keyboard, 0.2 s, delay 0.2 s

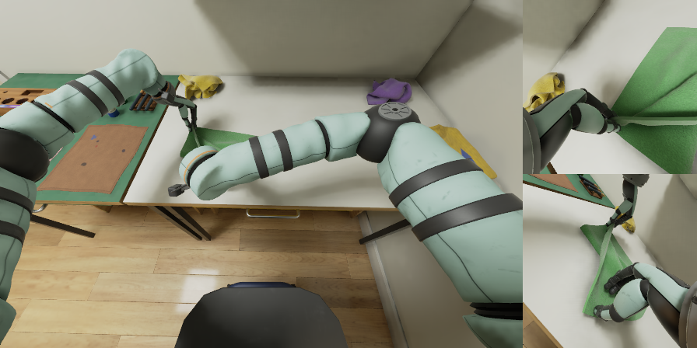R -110 423 254, 0 100 0, -9 0 100, 31, tips 13 18 104, 18 61 106, 4 61 105. L -232 409 442, 0 94 -34, -48 -30 -82, 0, tips 12 -34 106, 19 -43 106, 3 -42 106. Base. Head 0 41. Camera 1223, 0 85 53, 100 0 0

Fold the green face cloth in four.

R> f1
